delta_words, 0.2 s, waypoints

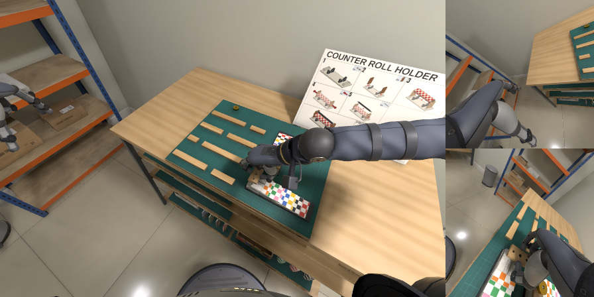R 103 493 290, 0 100 0, -86 0 51, 14, tips 17 27 107, 18 66 108, 7 45 62, -10 43 56, -22 42 50. L -436 289 298, 0 100 0, 6 0 -100, 96, tips 15 12 123, 23 -106 124, 6 -106 125, -10 -40 67, -21 -39 60. Base. Head -3 51. Camera 559, 0 78 63, 100 0 0

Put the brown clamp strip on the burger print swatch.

R down 7 away 1 tipnear 1 tipright 1 close 14t500503498i501495498m500499501r500500500l500500500 L right 0t500500500i499500500m500500500r500500500l500500500 B501500500 E503500
